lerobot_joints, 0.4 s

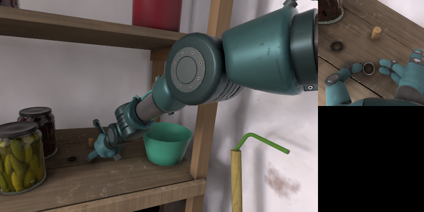R joints -66 98 36 0 -4 73, 397 839 21, 32 70 -64, 95 -23 22, 40, tips 0 -30 128, 35 99 132, 12 28 130, -12 28 130, -35 99 132. Camera -93 353 406, 88 41 -25, 43 -90 7
{"j1.pos": -65.8, "j2.pos": 97.9, "j3.pos": 36.0, "j4.pos": 0.1, "j5.pos": -3.9, "j6.pos": 73.3, "grip.pos": 32, "thumb_x.pos": 0.0, "thumb_y.pos": -30.4, "thumb_z.pos": 128.4, "index_x.pos": 34.5, "index_y.pos": 98.9, "index_z.pos": 132.4, "middle_x.pos": 11.5, "middle_y.pos": 27.7, "middle_z.pos": 130.4, "ring_x.pos": -11.5, "ring_y.pos": 27.7, "ring_z.pos": 130.4, "little_x.pos": -34.5, "little_y.pos": 98.9, "little_z.pos": 132.4}

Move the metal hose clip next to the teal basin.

{"j1.pos": -65.8, "j2.pos": 99.9, "j3.pos": 33.1, "j4.pos": 0.1, "j5.pos": -3.0, "j6.pos": 73.4, "grip.pos": 32, "thumb_x.pos": 0.0, "thumb_y.pos": -30.2, "thumb_z.pos": 128.3, "index_x.pos": 34.5, "index_y.pos": 102.5, "index_z.pos": 128.9, "middle_x.pos": 11.5, "middle_y.pos": 27.2, "middle_z.pos": 130.1, "ring_x.pos": -11.5, "ring_y.pos": 27.2, "ring_z.pos": 130.1, "little_x.pos": -34.5, "little_y.pos": 102.5, "little_z.pos": 128.9}
